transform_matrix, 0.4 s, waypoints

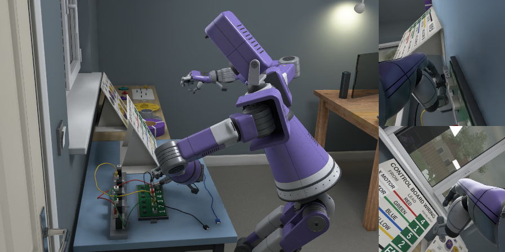R 467 -424 335, 71 -7 -70, 65 44 62, 14, tips 17 27 106, 17 67 108, 7 43 74, -10 40 66. L 503 30 39, 84 32 -44, -41 91 -12, 4, tips 17 -33 107, 18 -59 108, 7 -45 63, -10 -43 56. Base. Camera 0 1576 843, 20 -92 -32, -97 -22 3
right matrix: -0.263 0.650 0.713 0.467 0.894 0.442 -0.073 -0.424 -0.363 0.618 -0.697 0.335; gripper: 0.014; thumb: 0.017 0.027 0.106; index: 0.017 0.067 0.108; middle: 0.007 0.043 0.074; ring: -0.010 0.040 0.066
left matrix: -0.363 -0.406 0.839 0.503 -0.279 0.906 0.318 0.030 -0.889 -0.118 -0.442 0.039; gripper: 0.004; thumb: 0.017 -0.033 0.107; index: 0.018 -0.059 0.108; middle: 0.007 -0.045 0.063; ring: -0.010 -0.043 0.056
base: 0.000 0.000 0.000

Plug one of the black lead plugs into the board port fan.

right matrix: -0.263 0.650 0.713 0.467 0.894 0.442 -0.073 -0.424 -0.363 0.618 -0.698 0.334; thumb: 0.017 0.026 0.107; index: 0.017 0.068 0.107; ring: -0.010 0.041 0.066
left matrix: -0.368 -0.395 0.842 0.503 -0.274 0.911 0.308 0.028 -0.889 -0.117 -0.444 0.031; gripper: 0.000; thumb: 0.021 -0.052 0.096; index: 0.022 -0.040 0.096; middle: 0.007 -0.045 0.062
